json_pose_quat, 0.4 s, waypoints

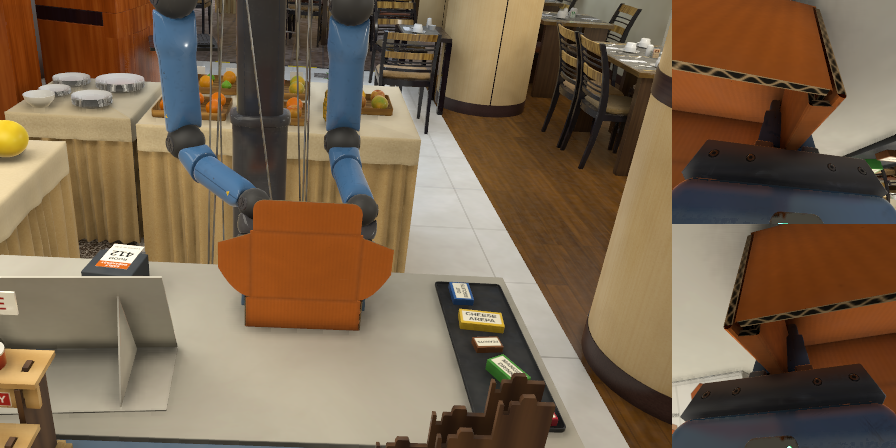R 463 -40 805, 43 -5 -90, 11 99 0, 14. L 492 208 804, 42 -5 -91, 12 99 0, 14. Base. Camera 1761 -69 1643, -89 15 -44, 14 99 6
{"right": {"position": [0.463, -0.040, 0.805], "rotation": [0.223, 0.055, 0.973, -0.014], "gripper": 0.014}, "left": {"position": [0.492, 0.208, 0.804], "rotation": [0.214, 0.057, 0.975, -0.013], "gripper": 0.014}, "base": [0.000, 0.000, 0.000]}

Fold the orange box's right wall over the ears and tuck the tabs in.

{"right": {"position": [0.463, -0.039, 0.803], "rotation": [0.221, 0.055, 0.974, -0.015], "gripper": 0.030}, "left": {"position": [0.494, 0.208, 0.804], "rotation": [0.218, 0.057, 0.974, -0.011], "gripper": 0.030}}
